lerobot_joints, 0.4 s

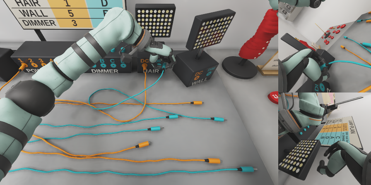R joints 113 43 -51 66 103 -82 -14, 719 -56 1071, 55 -15 -82, 26 96 0, 8, tips 15 24 91, 15 54 92, 5 37 62. L joints 89 25 -41 71 116 -80 -14, 597 -90 881, -1 -25 -97, -1 97 -25, 0, tips 11 -30 89, 16 -47 91, 6 -38 53. Torso joints 112. Base. Head 0 34. Camera 246 -1 1202, 61 0 -79, 0 -100 0
{"right_j1.pos": 113.2, "right_j2.pos": 42.9, "right_j3.pos": -51.4, "right_j4.pos": 66.1, "right_j5.pos": 103.0, "right_j6.pos": -82.2, "right_j7.pos": -13.8, "right_grip.pos": 10, "right_thumb_x.pos": 14.8, "right_thumb_y.pos": 24.4, "right_thumb_z.pos": 90.7, "right_index_x.pos": 14.6, "right_index_y.pos": 54.1, "right_index_z.pos": 91.7, "right_middle_x.pos": 5.2, "right_middle_y.pos": 36.7, "right_middle_z.pos": 62.4, "left_j1.pos": 89.0, "left_j2.pos": 25.1, "left_j3.pos": -41.4, "left_j4.pos": 70.6, "left_j5.pos": 116.3, "left_j6.pos": -80.3, "left_j7.pos": -13.9, "left_grip.pos": 0, "left_thumb_x.pos": 11.5, "left_thumb_y.pos": -29.7, "left_thumb_z.pos": 89.4, "left_index_x.pos": 15.9, "left_index_y.pos": -46.8, "left_index_z.pos": 91.5, "left_middle_x.pos": 5.7, "left_middle_y.pos": -37.6, "left_middle_z.pos": 52.9, "t1.pos": 112.1, "forward.pos": 0.0, "left.pos": 0.0, "turn_left.pos": 0.0, "pan.pos": -0.1, "tilt.pos": 33.9}

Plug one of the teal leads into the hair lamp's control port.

{"right_j1.pos": 113.2, "right_j2.pos": 43.0, "right_j3.pos": -51.4, "right_j4.pos": 66.1, "right_j5.pos": 103.0, "right_j6.pos": -82.2, "right_j7.pos": -13.8, "right_grip.pos": 11, "right_thumb_x.pos": 14.8, "right_thumb_y.pos": 24.1, "right_thumb_z.pos": 90.9, "right_index_x.pos": 14.3, "right_index_y.pos": 54.3, "right_index_z.pos": 91.1, "right_middle_x.pos": 5.2, "right_middle_y.pos": 36.7, "right_middle_z.pos": 62.5, "left_j1.pos": 89.5, "left_j2.pos": 23.6, "left_j3.pos": -41.2, "left_j4.pos": 69.1, "left_j5.pos": 115.6, "left_j6.pos": -79.6, "left_j7.pos": -15.2, "left_grip.pos": 0, "left_thumb_x.pos": 17.2, "left_thumb_y.pos": -50.3, "left_thumb_z.pos": 76.4, "left_index_x.pos": 19.9, "left_index_y.pos": -26.9, "left_index_z.pos": 76.6, "left_middle_x.pos": 5.7, "left_middle_y.pos": -37.6, "left_middle_z.pos": 52.8, "t1.pos": 112.1, "forward.pos": 0.0, "left.pos": -0.2, "turn_left.pos": 0.0, "pan.pos": -0.3, "tilt.pos": 33.8}
